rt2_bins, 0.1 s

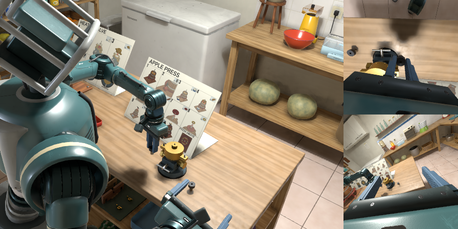R 328 -343 357, 81 56 -18, 50 -82 -28, 110. L 403 157 107, 0 0 -100, -29 96 0, 23. Base. Camera 3 -795 949, 37 75 -55, 92 -39 8

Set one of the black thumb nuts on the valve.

0 128 128 128 128 128 128 0 133 129 134 128 128 170 255 128 128 128
